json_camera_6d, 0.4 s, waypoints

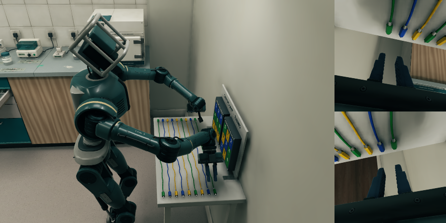R 210 316 1205, 6 98 -17, 99 -5 10, 21. L 174 -4 1669, -3 19 98, -100 1 -3, 21. Base. Camera 1016, 1 -83 -56
{"right": {"position": [0.210, 0.316, 1.205], "rotation": [-0.090, 0.173, 0.981, 0.994, -0.048, 0.099], "gripper": 0.021}, "left": {"position": [0.174, -0.004, 1.669], "rotation": [0.015, 0.981, -0.194, -1.000, 0.009, -0.030], "gripper": 0.021}, "base": [0.000, 0.000, 0.000]}

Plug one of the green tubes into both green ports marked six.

{"right": {"position": [0.209, 0.330, 1.214], "rotation": [-0.052, 0.176, 0.983, 0.998, -0.027, 0.058], "gripper": 0.021}, "left": {"position": [0.173, 0.011, 1.679], "rotation": [0.046, 0.981, -0.188, -0.997, 0.035, -0.062], "gripper": 0.021}, "base": [0.000, 0.000, 0.000]}
